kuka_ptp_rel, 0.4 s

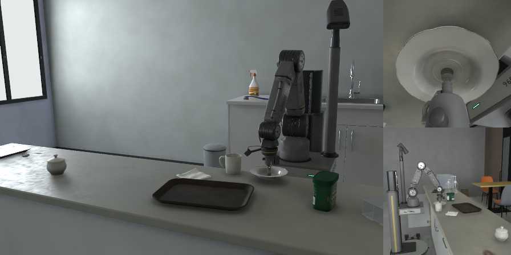R joints -2 15 -10 136 5 30 41, 380 -42 20, 0 0 -100, -81 -59 0, 0. Torso joints 381. Base. Camera 1840 343 515, -87 -45 -18, -45 89 -2

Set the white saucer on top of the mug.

PTP_REL {A1 -0.15, A2 -12.82, A3 -2.18, A4 -3.64, A5 -4.57, A6 16.17, A7 1.68}
